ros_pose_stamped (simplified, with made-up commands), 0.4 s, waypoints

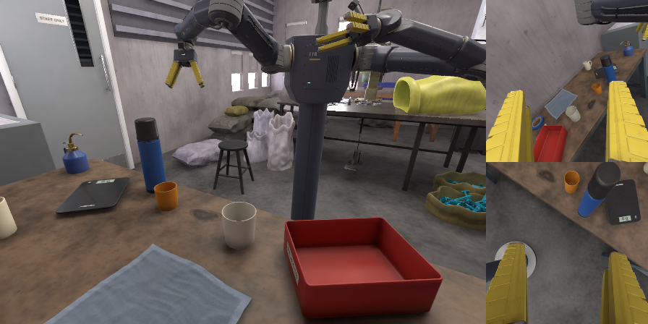R 218 -638 381, 42 -3 -91, -9 -100 -1, 110. L 457 -120 543, 33 -93 -14, -89 -27 -36, 110. Camera 1272 -428 444, -93 3 -37, 4 100 -2
right_pose: {position: {x: 0.2176, y: -0.6382, z: 0.3813}, orientation: {x: 0.975, y: -0.044, z: 0.217, w: 0.007}}
right_gripper: {position: 0.1101}
left_pose: {position: {x: 0.4568, y: -0.1201, z: 0.5430}, orientation: {x: 0.525, y: -0.541, z: 0.598, w: 0.272}}
left_gripper: {position: 0.1101}

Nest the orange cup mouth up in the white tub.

right_pose: {position: {x: 0.3640, y: -0.6475, z: 0.3271}, orientation: {x: 0.937, y: -0.206, z: 0.233, w: 0.156}}
right_gripper: {position: 0.1102}
left_pose: {position: {x: 0.4568, y: -0.1202, z: 0.5430}, orientation: {x: 0.525, y: -0.541, z: 0.598, w: 0.272}}
left_gripper: {position: 0.1102}
